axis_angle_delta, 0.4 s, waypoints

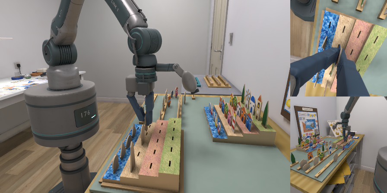R 571 -134 88, 0 0 -100, 96 27 0, 2. Base. Camera 822 -616 335, -45 85 -29, 89 46 -3

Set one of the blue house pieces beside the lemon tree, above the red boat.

position: 0.0 0.0 -0.6; rotation: -0.11 -0.94 -0.31 0.2; gripper: 0.0
base: 0.0 0.0 0.0
